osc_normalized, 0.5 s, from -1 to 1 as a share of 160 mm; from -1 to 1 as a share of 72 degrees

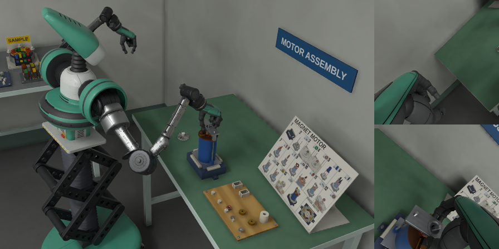R 391 -475 220, 1 -2 -100, 97 -24 2, 33, tips 15 22 124, 23 70 125, 6 70 125, -10 43 56, -22 41 51. L 410 183 338, -1 0 -100, -91 42 1, 8, tips 15 -31 124, 15 -63 126, 7 -44 74, -10 -40 66, -22 -39 59. Base. Camera -631 -1512 1161, 55 64 -54, 77 -64 3

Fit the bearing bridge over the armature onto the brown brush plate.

[-0.001, 0.002, -0.012, 0.000, 0.000, 0.000, 0.26, -0.012, -0.190, 0.056, 0.009, 0.101, 0.027, 0.003, 0.090, 0.029, 0.000, 0.000, 0.000, 0.000, 0.000, 0.000, 0.000, 0.000, 0.000, 0.000, 0.000, 0.000, 0.85, 0.000, 0.000, 0.000, 0.000, 0.000, 0.000, 0.000, 0.000, 0.000, 0.000, 0.000, 0.000, 0.000, 0.000, 0.000, 0.000, 0.000, 0.000]
